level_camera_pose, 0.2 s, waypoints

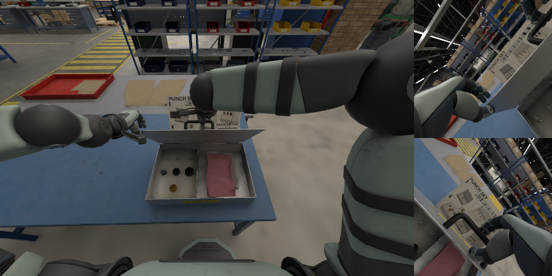R -14 352 378, 0 100 0, -2 0 100, 30, tips 13 18 104, 20 61 105, 6 60 105, -8 34 56. L -233 348 346, -1 96 29, 3 29 -96, 15, tips 13 -26 104, 20 -53 105, 5 -54 106, -9 -34 55. Base. Head 0 49. Camera 685, 0 75 66, 100 0 0
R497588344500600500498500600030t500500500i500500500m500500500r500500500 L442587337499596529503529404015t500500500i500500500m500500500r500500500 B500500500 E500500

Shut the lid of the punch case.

R497588344500600500498500600024t500503500i500496500m500496500 L442587337499596529503529404000t501496499
